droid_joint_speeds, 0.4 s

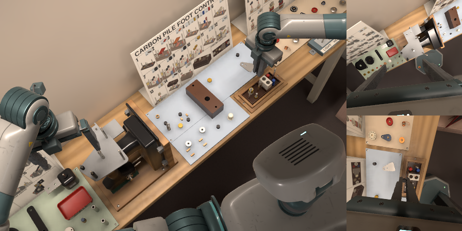R joints 87 43 -90 109 -94 89 -44, 581 -214 80, 1 0 -100, -94 -34 -1, 12. L joints 163 74 -123 117 -55 115 -134, 361 451 400, 0 0 -100, 0 -100 0, 128. Torso joints 617. Base. Camera -54 238 1260, 44 -7 -90, -33 -94 -9

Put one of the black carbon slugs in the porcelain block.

[-0.04, 0.07, -0.01, 0.08, -0.04, -0.02, 0.01, 1.00, 0.00, 0.00, 0.00, 0.00, 0.00, 0.00, 0.00, 0.00, 0.000, 0.000, 0.000, 0.000]
